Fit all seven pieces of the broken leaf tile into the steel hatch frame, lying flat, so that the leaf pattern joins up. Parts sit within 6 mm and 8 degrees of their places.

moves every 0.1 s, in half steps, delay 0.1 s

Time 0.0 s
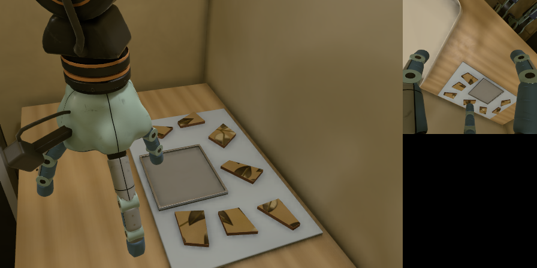C536 R479574325500600500453500588142t500418647i571541647m429541647e394490331

hold
B505500500
B518501500
B533503500
B546504500
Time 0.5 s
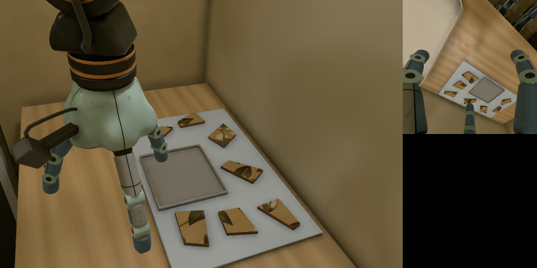C536 R482574326500600500453500588142t500418647i571541647m429541647e397490332

B552504500
B551504500
B541504501
B527502501
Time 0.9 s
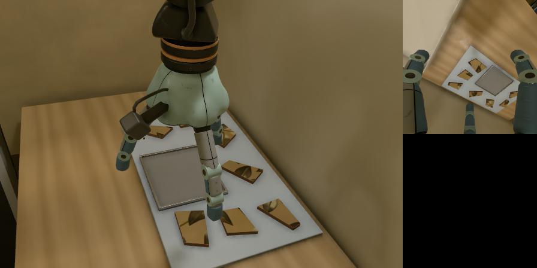C536 R502574339500600500453500588142t500418647i571541647m429541647e415490344

hold
hold
hold
hold
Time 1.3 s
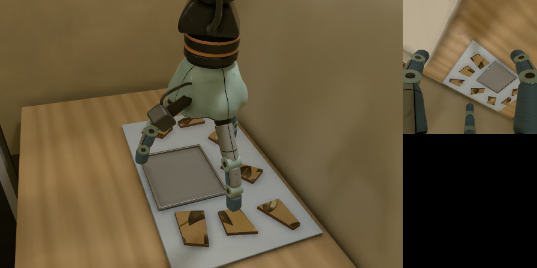C536 R505574341500600500453500588142t500418647i571541647m429541647e421490347

hold
hold
hold
hold
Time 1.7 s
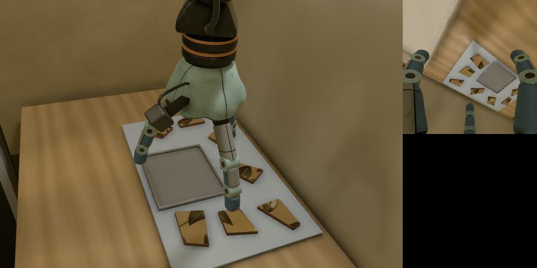C536 R505574341500600500453500588142t500418647i571541647m429541647e420490347

hold
R500502502500504500500t500507500i494497500m506497500
R500506506500510500500t500512500i490494500m510494500
R500512512500516500500t500511500i490494500m510494500
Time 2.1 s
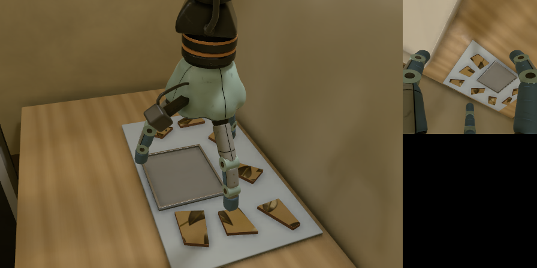C536 R505574341500600500455500589140t500422647i568539647m433539647e420490347

R499520516500522500500t500509499i491495499m509495499
R499526518500526500500t500506500i491495500m509495500
R499532518500530500500t500505500i490495500m510495500
R499536520500532500500t500505500i490494500m510494500
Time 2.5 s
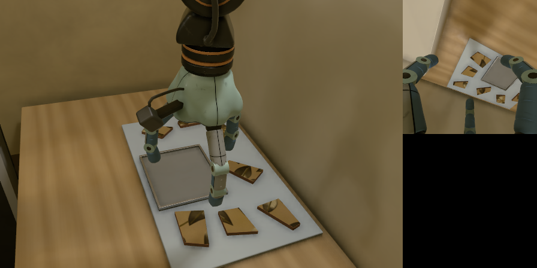C536 R505579345500600500471500596113t500434647i555532647m445532647e421491348

R499538520500532500500t500507500i490494500m510494500
R501538520500532500500t500508500i490494500m510494500
R499540520500530500500t500508500i490494500m510494500
R499542520500530500500t500508500i496498500m504498500
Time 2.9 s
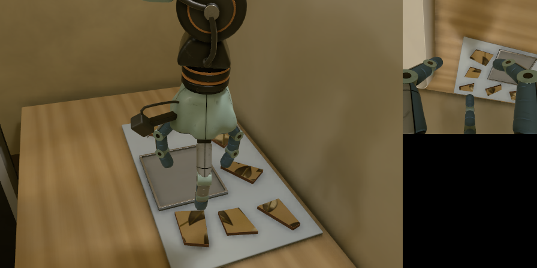C536 R505588349499600499495500600090t500442647i544525647m456525647e423492349

R499544520500532500500t500508500i496497500m504498500
R499546522500532500500t500509500i497498500m503498500
R499546520500530498500t500505500i499499500m501499500
R499546520500530498500i493496499m507496499
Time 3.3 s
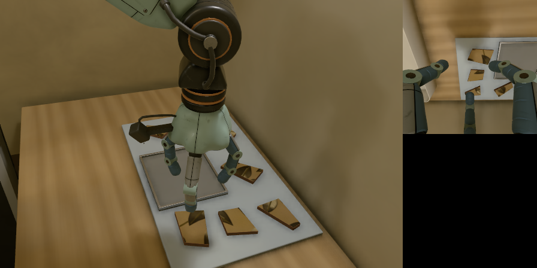C536 R504597354499600499519501598075t500452647i539522647m461522647e427494351

R499546520502532500500t500504500i499500500m501499500
R499548520502532500500i496498499m504498499
R499550520500532500500i502501500m498501500
R499550520500530500500
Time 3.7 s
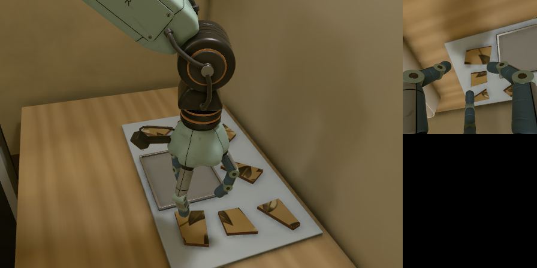C536 R504608358500600500541500591068t500456647i535520646m465520646e431496352

R499552520500532500500
R499552520500532500500
R499550520500530500500
R501546518500528498500
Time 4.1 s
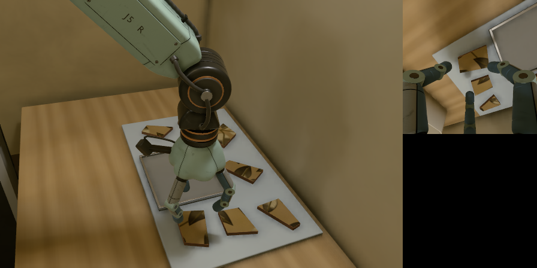C536 R504619363499600500562501579070t500457647i537521646m463521646e436500355

R499544516500524498500
R499532514500518500500
R500520508502512500500
R500510504
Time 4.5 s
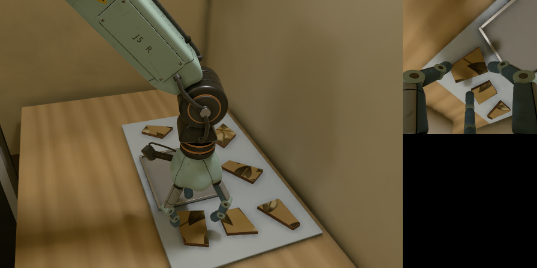C536 R504627366500600499574501568070t500457647i537521646m463521646e441504357

R500504500500502500500
R500500500
hold
R500500500
R500508500
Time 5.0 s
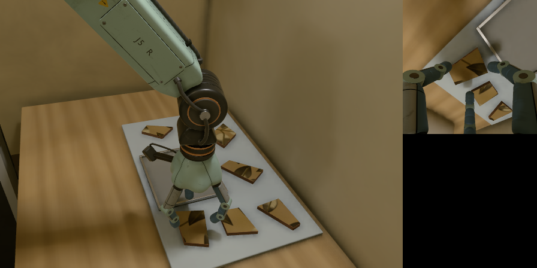C536 R504628366500600500575500566070t500457647i537521646m463521646e442505357

R500516502
R500524502
R498526502500498500500
R498526502
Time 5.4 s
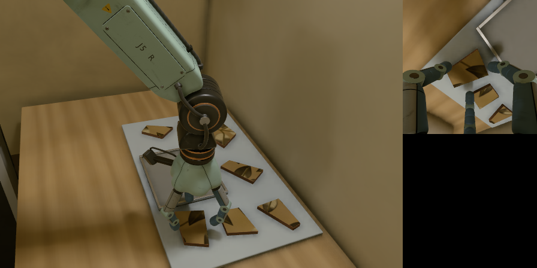C536 R504631366500600500575500566070t500457647i537521646m463521646e443506357

R500522502
R500516500
R500512500
R500508500
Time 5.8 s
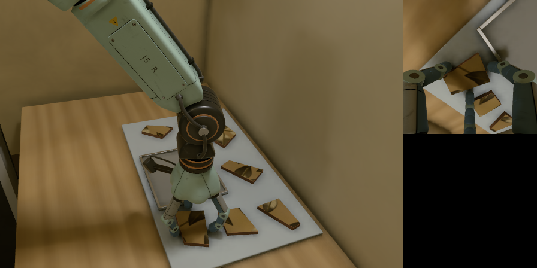C536 R504636367500600500574500567070t500457647i537521646m463521646e445509358

R500504500
R500504500
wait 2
Rt500512500i490495501m510495501
hold
Rt500513500i489495500m511494500
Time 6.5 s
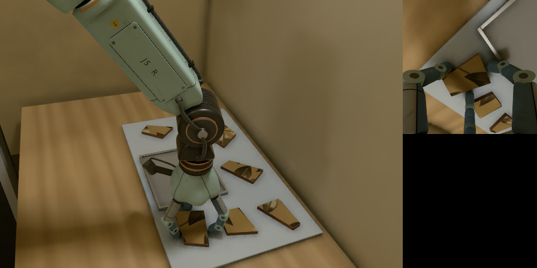C536 R504637367500600500574500567068t500459647i537521646m463521646e446509358

Rt500498499i488494499m501500499
Rt500504498i495498498m506497498
Rt500508497i491495497m511494497
Rt500510498m511493497
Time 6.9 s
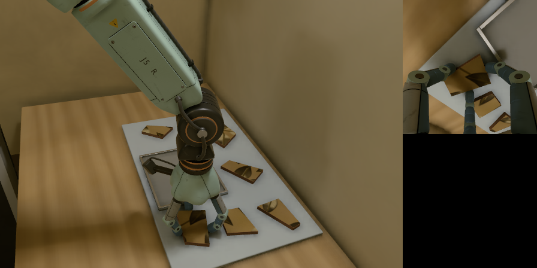C536 R504636367500600500574500567060t500464647i533519647m466519647e446509358

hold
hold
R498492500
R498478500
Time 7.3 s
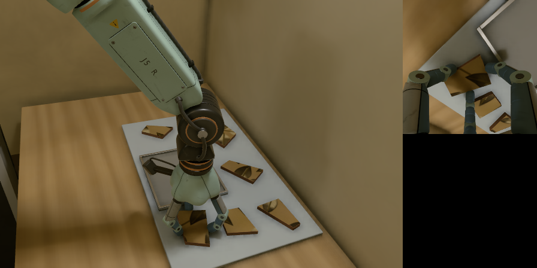C536 R504636367500600500574500567058t500466647i533519647m467520647e446509358

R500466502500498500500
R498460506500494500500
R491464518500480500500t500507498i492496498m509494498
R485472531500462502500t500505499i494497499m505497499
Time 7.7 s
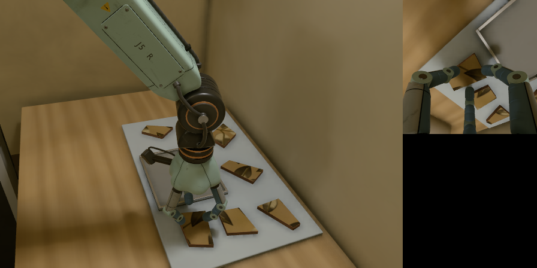C536 R503629368500600500572500570041t500473645i526515645m475514645e442506358

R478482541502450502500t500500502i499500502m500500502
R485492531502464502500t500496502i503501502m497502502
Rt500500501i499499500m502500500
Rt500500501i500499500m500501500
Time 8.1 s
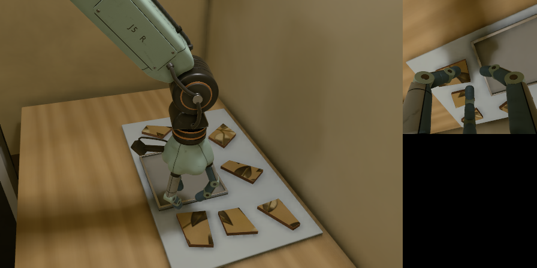C536 R500626375499600501550500587040t500473646i525514646m476513646e439503360

Rt500504499i496498499m504498499
R502500496500502500500t500500499i499500500m499500500
R504500492500506500500t500491500i507504501m493504501
R511500484500514500500t500483501i514508501m486508501
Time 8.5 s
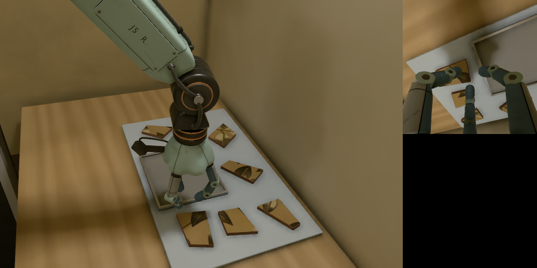C536 R500626374499600501551500586035t500475646i522513646m478513645e439503360

R515502477498520498500t500484501i514508501m486508501
R517510473498524498500
R517520473498524498500i505503500
R515524477500520500500
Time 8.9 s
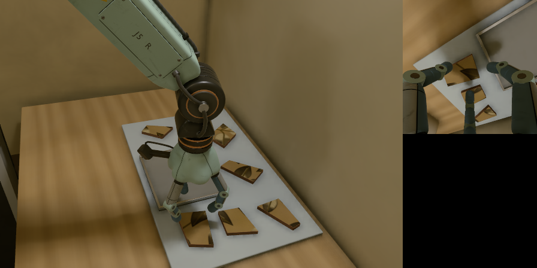C536 R503627369500600500563500577068t500458647i536521647m464521646e441504358

R511520482500514500500
R506512490500508498500
hold
hold
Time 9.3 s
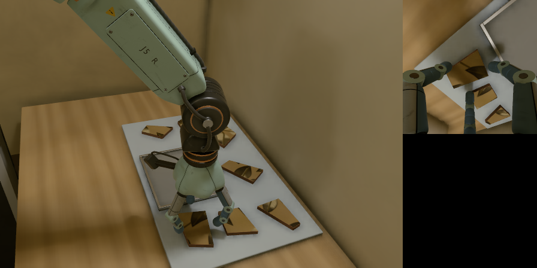C536 R505631366500600500570500571070t500457647i538522647m463521646e444507357

hold
R500508500
R500516502
R500520502
R500518500
